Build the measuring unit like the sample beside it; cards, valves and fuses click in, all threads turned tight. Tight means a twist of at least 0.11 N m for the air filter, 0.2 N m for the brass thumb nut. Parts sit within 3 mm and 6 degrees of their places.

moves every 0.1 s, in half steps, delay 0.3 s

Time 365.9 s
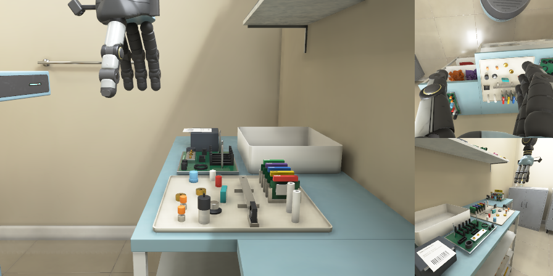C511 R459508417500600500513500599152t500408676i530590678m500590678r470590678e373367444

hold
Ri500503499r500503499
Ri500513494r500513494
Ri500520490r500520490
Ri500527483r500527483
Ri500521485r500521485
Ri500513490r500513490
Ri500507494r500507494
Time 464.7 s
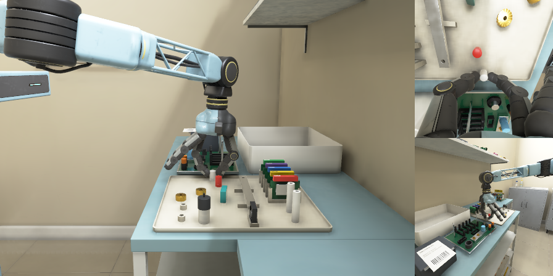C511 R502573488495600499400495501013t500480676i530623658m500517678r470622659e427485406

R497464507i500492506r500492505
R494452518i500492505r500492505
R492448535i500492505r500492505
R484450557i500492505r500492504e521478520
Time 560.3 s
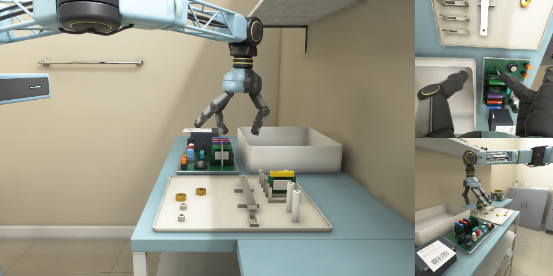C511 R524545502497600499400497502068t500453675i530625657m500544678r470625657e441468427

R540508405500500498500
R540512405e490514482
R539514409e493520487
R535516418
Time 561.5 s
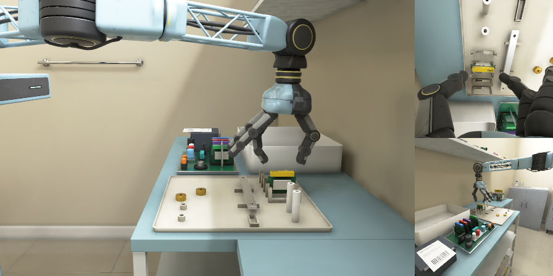C511 R544555454498600500400498501068t500453675i530625657m500544678r470625656e436476419

hold
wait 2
R500520500
R500540500
R498542500
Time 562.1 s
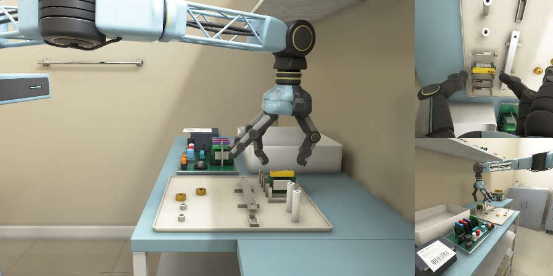C511 R544554454498600499400498501068t500453675i530625657m500544678r470625656e436476418

R500526500
R500512500
R500504500
hold
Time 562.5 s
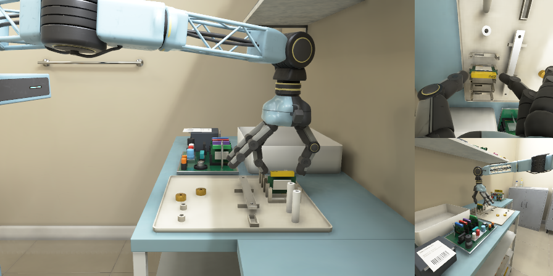C511 R544561454498600500400498501068t500453675i530625657m500544678r470625656e437479419

hold
hold
Rt500502500m500498500
Rt500505500m500495500
hold
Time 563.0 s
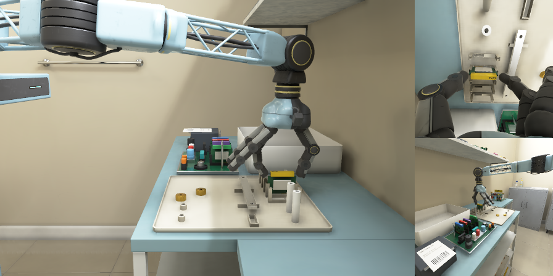C511 R544562454498600500400498501068t500453675i530625657m500544678r470625656e437480419

Rt500505500m500495500
Rt500505500m500495500
Rt500505500m500495500
Rt500503500i500499501m500495499r500499501
Rt500504499i500495504m500493498r500495504
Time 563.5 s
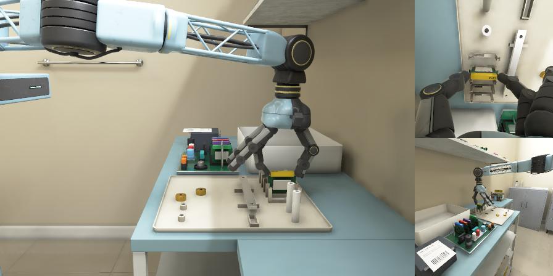C511 R544562454498600499400498501057t500459676i530625657m500539678r470625656e437480419

R500498500t500505499i500494505m500491498r500493506
R500484500t500506499i500494505r500493506
R500468500t500506499i500493505m500491499r500493505
R498460500t500507499i500493505m500490498r500494505
R498460502t500508499i500494505m500488498r500494504
